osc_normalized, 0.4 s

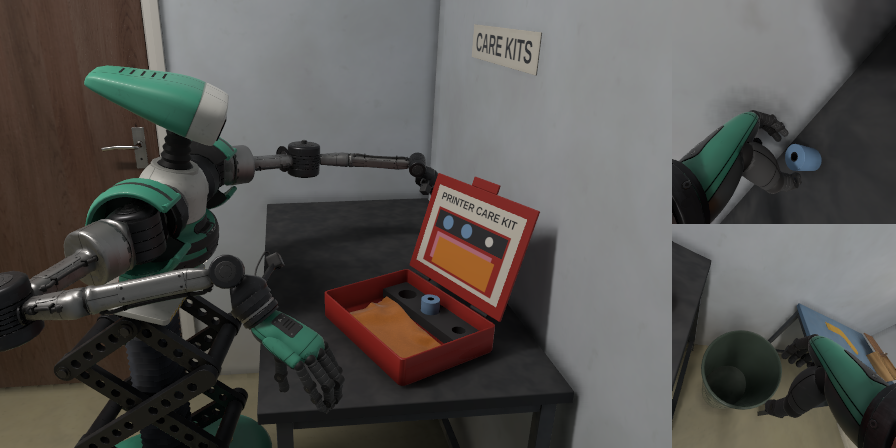R 428 -467 161, 8 -2 -100, 94 -34 9, 70, tips 15 4 125, 21 89 125, 4 90 126, -12 90 122, -28 92 108. L 738 440 77, 0 18 -98, -100 0 0, 60, tips 15 -9 125, 23 -85 125, 6 -84 126, -10 -40 66, -21 -39 59. Base. Camera 532 -1169 716, -8 93 -37, 100 8 0

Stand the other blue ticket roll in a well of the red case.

[0.000, 0.000, 0.000, 0.000, 0.000, 0.000, -0.45, 0.000, 0.000, 0.000, 0.000, 0.000, 0.000, 0.000, 0.000, 0.000, 0.000, 0.000, 0.000, 0.000, 0.000, 0.000, 0.007, 0.010, -0.174, 0.000, 0.000, 0.000, -0.26, 0.000, 0.000, 0.000, 0.000, 0.000, 0.000, 0.000, 0.000, 0.000, 0.000, 0.000, 0.000, 0.000, 0.000, 0.000, 0.000, 0.000, 0.000]
